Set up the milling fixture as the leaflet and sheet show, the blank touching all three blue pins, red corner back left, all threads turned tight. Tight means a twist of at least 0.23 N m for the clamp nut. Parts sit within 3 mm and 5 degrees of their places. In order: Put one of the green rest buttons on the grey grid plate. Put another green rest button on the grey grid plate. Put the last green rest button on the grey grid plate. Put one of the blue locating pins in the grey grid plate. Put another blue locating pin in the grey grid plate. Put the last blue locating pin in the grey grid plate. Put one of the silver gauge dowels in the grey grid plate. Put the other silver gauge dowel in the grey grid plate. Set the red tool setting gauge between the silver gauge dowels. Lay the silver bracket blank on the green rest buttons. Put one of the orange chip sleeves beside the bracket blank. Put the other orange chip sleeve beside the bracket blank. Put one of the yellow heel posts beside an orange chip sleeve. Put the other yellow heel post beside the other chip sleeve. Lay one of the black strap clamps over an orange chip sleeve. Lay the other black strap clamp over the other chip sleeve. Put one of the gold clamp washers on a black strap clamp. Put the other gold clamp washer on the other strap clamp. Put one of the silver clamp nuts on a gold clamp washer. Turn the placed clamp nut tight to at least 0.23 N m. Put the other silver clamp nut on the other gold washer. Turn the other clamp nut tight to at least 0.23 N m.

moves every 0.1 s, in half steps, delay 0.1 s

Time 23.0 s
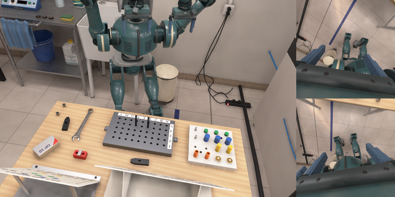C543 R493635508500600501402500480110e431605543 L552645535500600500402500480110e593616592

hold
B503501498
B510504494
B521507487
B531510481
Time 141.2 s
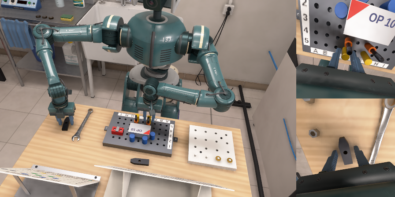C543 R409724434500600500600500505047e383637497 L512713436500600500401500515029e585658419

R500500500
hold
R500500500500500500460
hold
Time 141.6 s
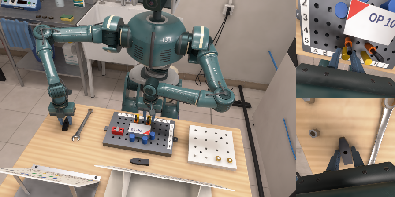C543 R409724434500600500600500505027e383637497 L512713436500600500401500515029e585658419

hold
hold
R500498500 L500498500
R500482500 L500482500
R508462498500494500500 L502462501
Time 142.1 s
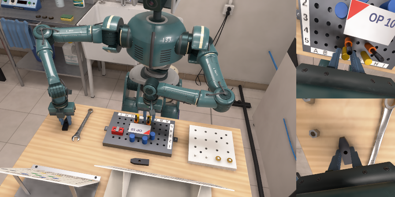C543 R409723434500600500600500505025e382637498 L512712436500600500401500515029e585658419

R538450497500470500500 L506442499
R568448496500444500500 L513430492
R587454494502430501500 L537430475500496500500
R592460493500424500500 L562438460500494500503
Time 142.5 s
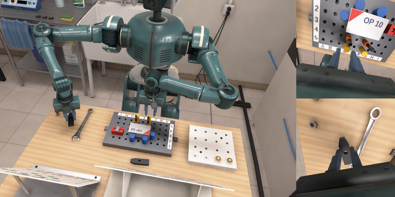C543 R421713433500600500592500538025e383635494 L515698434500600500401500514029e589650418

R594466495500422500500 L580460448500492500500
R593470496500422500500e521474439 L588482444500490500500
R592472493500424500500 L590498443500490500500
R594472495500424500500 L593508440500490500500
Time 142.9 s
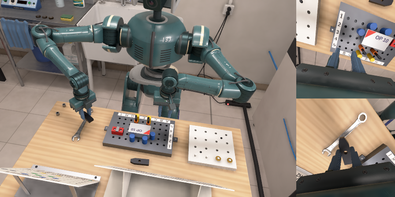C543 R441706432500600500557501582025e388630481 L533693422500600500400500508032e608646424

R594474495500424500500 L593516440501490498500
R592476493502422501500 L592520442501490498503
R592478493502422501500 L589524442500490500500
R591478495500424500500e555482431 L588528444500492500500
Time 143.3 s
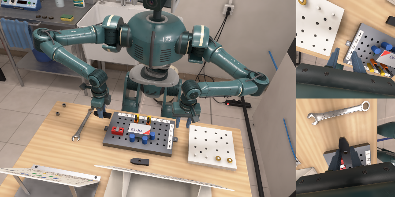C543 R459702431499600500509500600025e394628469 L550696411500600501400500501035e620646432

R591480495501424498500e560480435 L588530444498492499500
R592480493501424498500e566484436 L588532444498490499503
R593482492500424500500e572490438 L588536444500490500500
R592484493500424500500e573492444 L585538444500490500500
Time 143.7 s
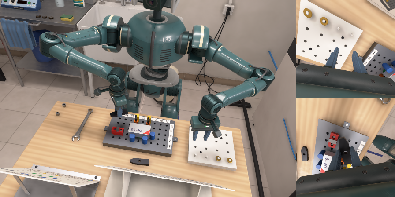C543 R479697430500600500455500589025e407624455 L569703399500600500400500494038e630647441

R592488493500424500500e577494449 L581542449498492499500
R591490495500424500500 L574540454498492499500
R591494495500424500500 L553536466
R587500494500426500500 L535528478498496499500
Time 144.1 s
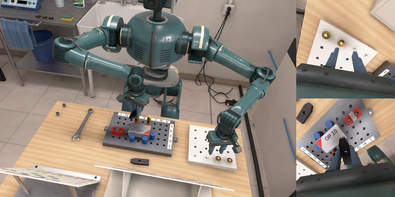C543 R499695429499600500414499550025e424623443 L585711388500600501401500488038e633648446

R567510495500444500500 L515516489
R544516496501464498500 L505506496
R520514499501482498500
hold
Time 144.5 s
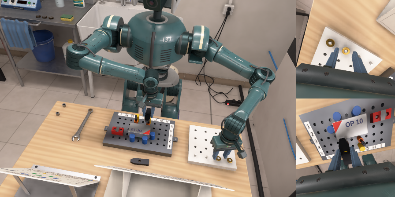C543 R511697428500600501401500516025e438626437 L588714386500600500401500487038e633649446

hold
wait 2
R501500498
R501504498500502500500
R501508498
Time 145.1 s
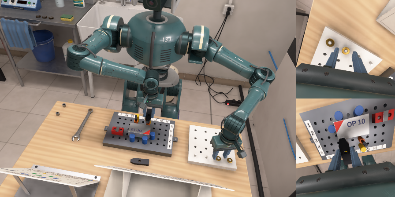C543 R512698428500600500401500515025e438626437 L588714386501600500401500487038e633649446

R498510499
R500516500
R500522500
R500526500
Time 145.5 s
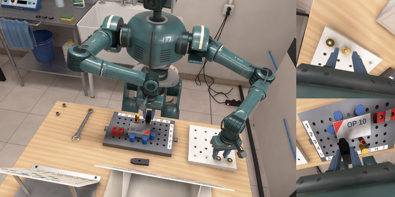C543 R512701428500600501401500516025e439628437 L588714386500600500401500487038e633649446

R500526500
R500522500
R500514500
R500506500
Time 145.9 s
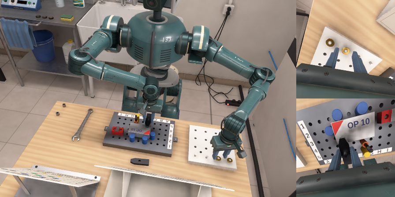C543 R512706428500600500401500516025e439631436 L588714386500600500401500487038e633649446

hold
hold
R500504500497500501510
hold
hold
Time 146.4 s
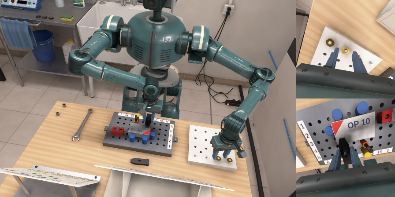C543 R512707428500600500401500516029e439631436 L588714386500600500401500487038e633649446

R500500500500500500500
R498490499500502500500
R497474493500508500500
R494464474500524500500
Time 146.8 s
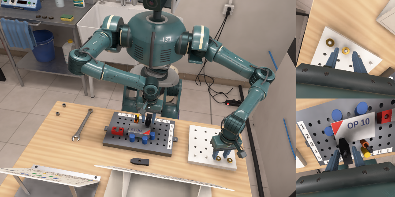C543 R512706428500600500401500517035e439631436 L588714386500600500401500487038e633649446

R490466447500550500500
R486478429500568500504e502486501
R484494421500574500500
R484508421498574499500
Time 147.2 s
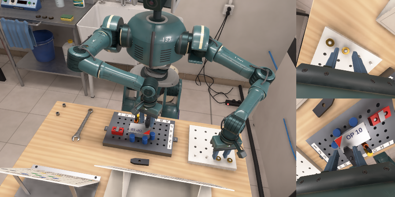C543 R509700416500600500415499553039e439628437 L588714386500600500401500487038e633649446

R486518422498574499500
R484526421498574499504
R484532421500576500500
R484538421498574499500
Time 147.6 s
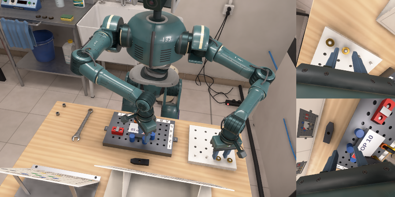C543 R506704399500600501456499590043e442631436 L588714386501600500401500487038e633649446

R485546424497572501500
R487550438497558501500
R494544459497536501500
R498532479498518499503
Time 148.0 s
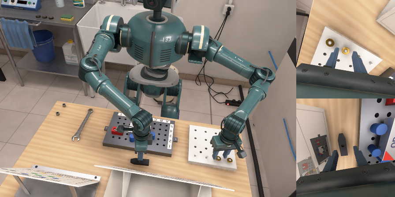C543 R503714385500600501502499600043e449638434 L588714386501600500401500487038e633649446

R498516492
hold
R500500500499500502500
hold
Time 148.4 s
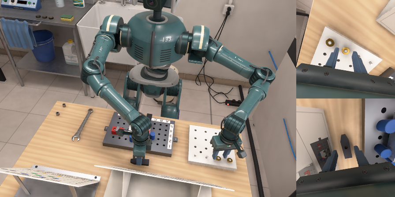C543 R503717383500600500507500600046e451641434 L588714386500600500401500487038e633649446

hold
hold
R502516501
R501532503500502500500
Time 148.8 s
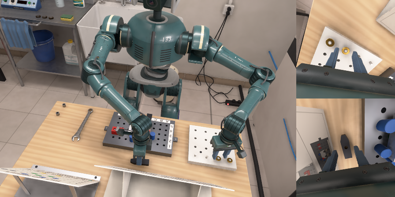C543 R503717383499600500507500600046e451641434 L588714386500600500401500487038e633649446

R501538503
R500532500500502500460
R500520500500500500460
R500508500500500500460
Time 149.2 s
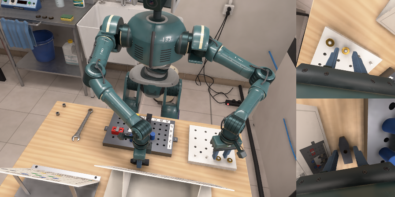C543 R503724383499600500508500600039e452645434 L588714386500600500401500487038e633649446

R498500499500500500466
R500500500
hold
R500498500
R500484500
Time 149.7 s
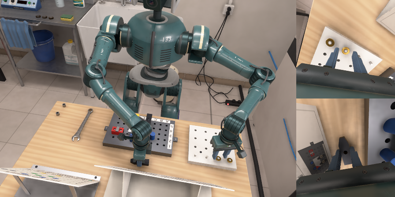C543 R503725383499600500508500600025e453646434 L588714386500600500401500487038e633649446

R498466503500498500500
R497444518498484499500
R497432537500468500500
R494428554502452501500e453442509
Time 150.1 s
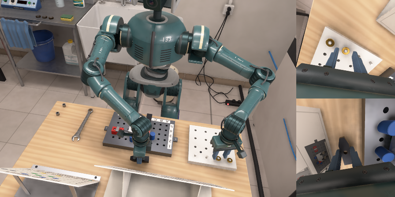C543 R503718385500600500504500600025e449642434 L588714386500600500401500487038e633649446

R492436568502438501500
R489448575503432499500
R490456578503430499500
R491464576502430501500
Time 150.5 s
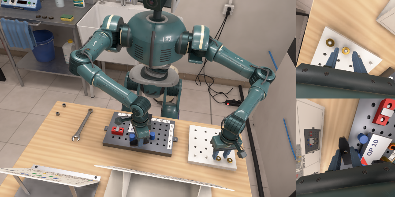C543 R501705398500600499463501593025e438631436 L588714386500600500401500487038e633649446

R492466578502430501500
R491472576502430501500
R491478576502430501500
R491484576502430501500
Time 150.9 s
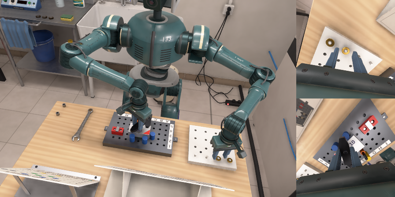C543 R499698414500600499422500563025e430626440 L588714386500600500401500487038e633649446

R491492572502434501500e476490513
R491506555502450501500e484496509
R495516535503468499500e492504504
R499514516503484499500 L500500500
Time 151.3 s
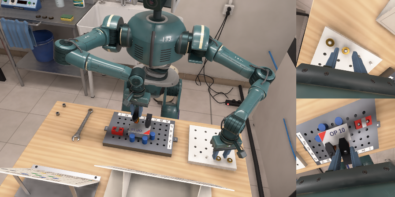C543 R497696428500600499402500522025e425624443 L588714386500600500401500487038e633649446

hold
hold
hold
R500502500500502500500
R500504500
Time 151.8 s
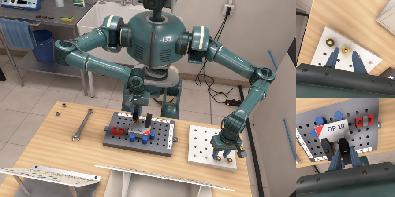C543 R497698430500600500401500515025e424625443 L588714386500600500401500487038e633649446

R499508502
R500510500
R500516500
R500520500
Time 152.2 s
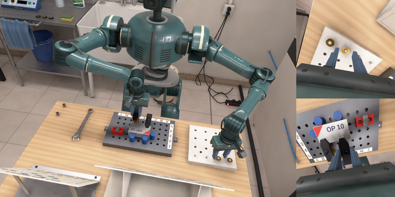C543 R497700430500600500401500516025e424626443 L588714386500600500401500487038e633649446

R500526500
R500526500
R500522500
R500514500
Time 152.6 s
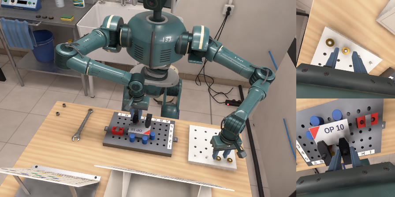C543 R497705430500600501401500516025e425630442 L588714386500600500401500487038e633649446

R500506500
hold
hold
L500508500
L500516500
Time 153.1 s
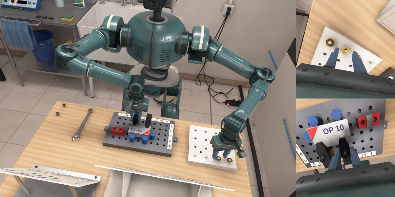C543 R497707430500600500401500516025e425630442 L588714386500600500401500487038e633649446

L500518500
L500514500
hold
hold
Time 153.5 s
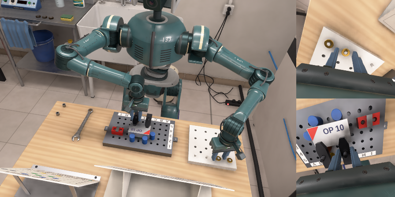C543 R497707430500600500401500516025e425630442 L588718386500600500401500487038e633650446

R500504500500500500510 L500500500500500500462
hold
hold
hold
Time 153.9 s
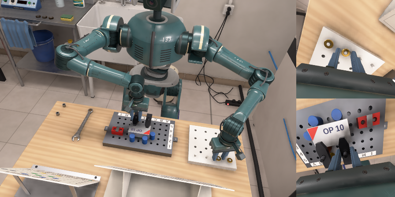C543 R497707430500600500401500516025e425630442 L588718386500600500401500487026e633650446

hold
hold
R500500500
hold
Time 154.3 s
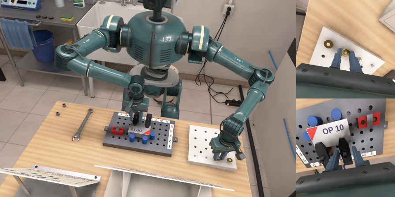C543 R497707430500600500401500516035e425630442 L588718386500600500401500487021e633650446

R500496500 L498498499
R500480500 L497484501
R496460502500502500500 L491468503
R477440506500510500500 L464462517500504500500
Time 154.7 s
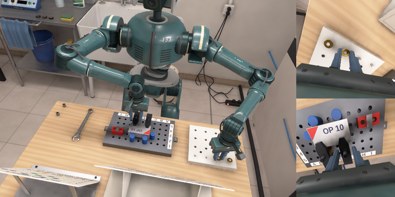C543 R497704430500600500401500516035e424628442 L588716386500600500401500487021e633649446

R453430509500518500500 L434462532502506501500e492486487
R428442513500528500500 L415466541500508500500
R410460518500536500500 L409470544500508500500
R400478521500538500500 L406476544500508500500
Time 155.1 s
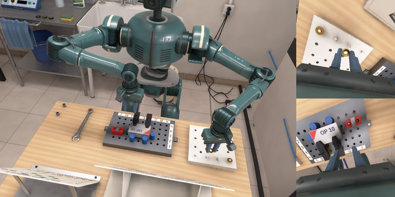C543 R487692432500600500404500528035e415623449 L576709392500600500400500491021e631648443

R400490521500538500500e421498582 L404476543502508501500
R400500521502538501500e426506585 L405478546502508501500
R401504519502538501500e434514588 L405480546502508501500
R400508518500538500500e439522594 L405482546500508500500
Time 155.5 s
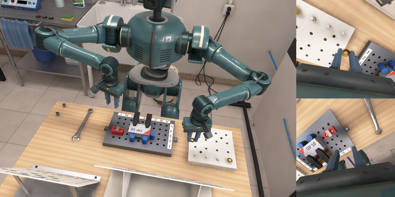C543 R463690436500600500418500557035e394624471 L554703403500600500400500498021e621649433

R400512518500538500500e447526597 L406484544500508500500
R401516519500538500500e457528597 L406484544500510500500
R401520519502538501500e467528594 L405486546500510500500
R403524518502538501500 L405486546500508500500
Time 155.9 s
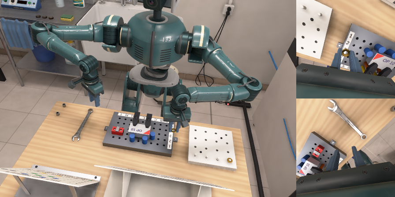C543 R445692440501600500434501575035e386628487 L536700411500600500400500503021e610649426

R401526516500538500500 L404488548502508501500
R400530518500538500500 L403488545502508501500
R400534518499538502500 L405490546500508500500
R401538519499538502500 L408496545500508500500
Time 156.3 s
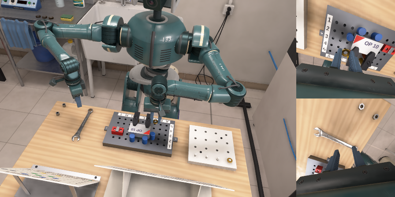C543 R423697443501600500458500591035e382635506 L516697421500600500400500509021e590650418

R403544518500538500500 L415500541499508502500
R408552517500536500500 L435506530501506503500
R419556515500530500500 L460512519
R444550510501520503500 L482510509500502500500
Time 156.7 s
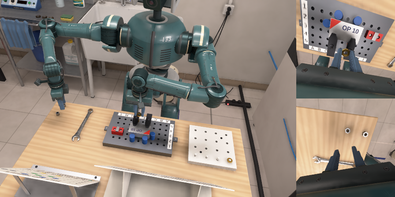C543 R402707447501600500485500599035e382639519 L498697430500600500401500515021e572650416

R469540506501512503500
R489524502
hold
hold
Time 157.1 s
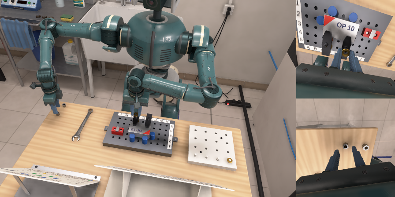C543 R394716449500600500495500600035e382640520 L496698431500600500401500515021e569650416

hold
L500504500
L500508500
L500510500
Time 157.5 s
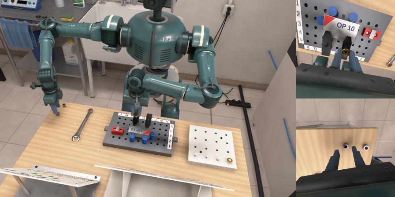C543 R394716449499600500495500600035e382640520 L496699431500600500401500516021e569650416

L500512500
L500518500
L502522501
L500518500
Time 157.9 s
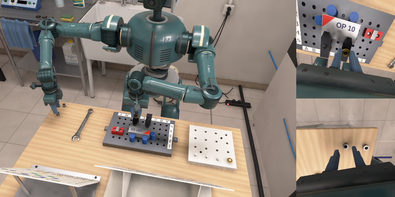C543 R394716449499600500495500600035e382640520 L496702431500600500401500515021e569652416

L500510500
L500504500
L500502500
hold
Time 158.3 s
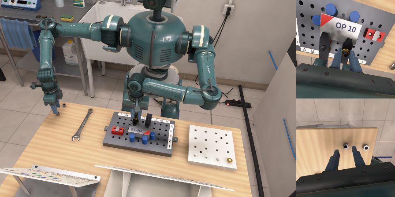C543 R394716449499600500495500600035e382640520 L496704431500600500401500516021e570653417

hold
L500500500500500500512
hold
hold
hold
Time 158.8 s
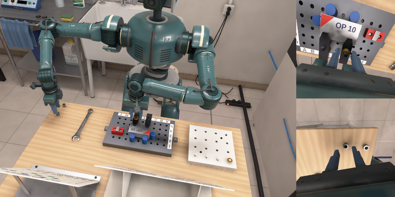C543 R394716449499600500495500600035e382640520 L496704431500600500401500515033e570653417

L500498500
L503482499
L511466495500498500500
L539460483500494500500
L568462469500492500500
